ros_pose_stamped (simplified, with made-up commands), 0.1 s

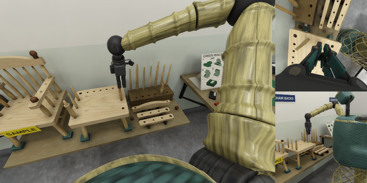R 621 -145 375, 1 1 -100, -99 17 -1, 9. Base. Head -24 43. Camera 124 -34 780, 67 -29 -68, -40 -92 0
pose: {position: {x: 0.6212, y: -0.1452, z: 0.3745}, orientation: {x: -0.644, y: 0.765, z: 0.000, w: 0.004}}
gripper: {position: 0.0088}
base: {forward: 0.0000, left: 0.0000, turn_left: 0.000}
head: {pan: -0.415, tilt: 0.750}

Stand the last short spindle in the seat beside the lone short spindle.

pose: {position: {x: 0.6205, y: -0.1473, z: 0.3483}, orientation: {x: -0.644, y: 0.765, z: 0.000, w: -0.001}}
gripper: {position: 0.0000}
head: {pan: -0.413, tilt: 0.749}
